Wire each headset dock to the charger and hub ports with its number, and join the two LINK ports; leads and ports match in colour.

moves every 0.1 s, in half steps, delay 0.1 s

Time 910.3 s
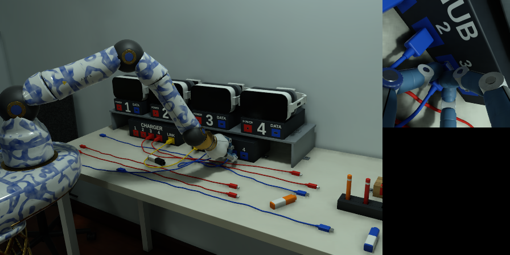C519 R528646590550556566586459470005t500487644i499500637m488511646e452543541

hold
hold
R501502511
R498502508t500513494i495496497m518487489
R498502506t500504498i498499499m506495497
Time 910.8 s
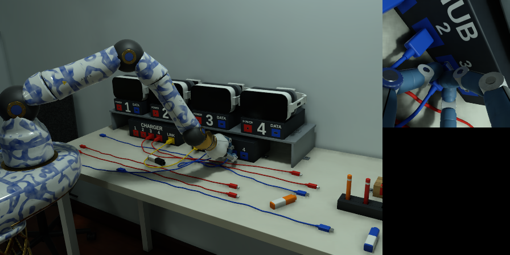C519 R528646590550556566586459470005t500487644i499501638m488511646e452543541

Rt500499500i500500499m500499500
R499502508t500498500i501500500m499500500
Rt500498500i502500500m499500500
Rt500497500i503501501m499500499
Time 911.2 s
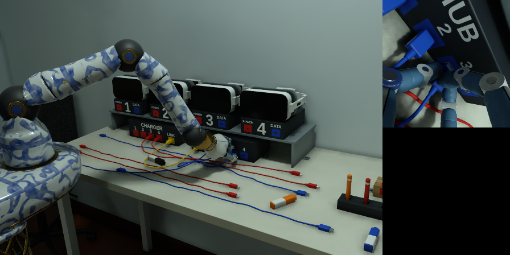C519 R528646591550556567586459470008t500486645i499501638m486513647e452543541

Rt500497500i504502501m498500499
Rm498499499
Ri502501500
hold
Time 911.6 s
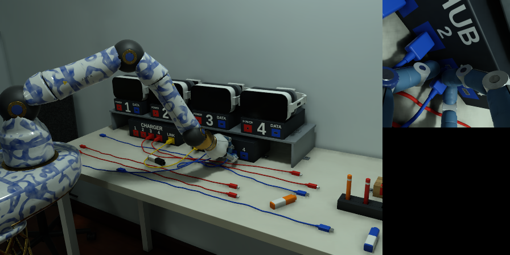C519 R528646591549556567586459470013t500483645i503503638m483514646e452543542

hold
R499500496m499498500
R499500491
R494498485t500499500
R489498482500498500500
